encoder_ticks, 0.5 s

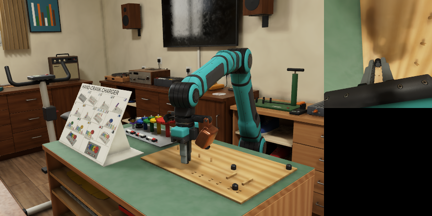R joints -21 24 78 0 78 -88, 834 302 49, 0 0 -100, -94 -33 0, 17. Camera 1467 1044 446, -57 -79 -22, -80 60 -4
1806,2317,2938,2051,2934,1047,17

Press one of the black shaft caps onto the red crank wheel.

1901,2182,3065,2050,2944,951,0
